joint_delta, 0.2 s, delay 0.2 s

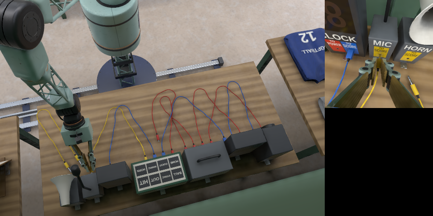R joints 119 63 120 -27 -42 -2, -268 -762 62, 0 -64 -77, -100 0 0, 12. Torso joints 286. Base. Camera -7 -1044 1302, 12 37 -92, 97 -25 2

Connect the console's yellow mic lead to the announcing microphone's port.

R494502478492513518488 B500500500
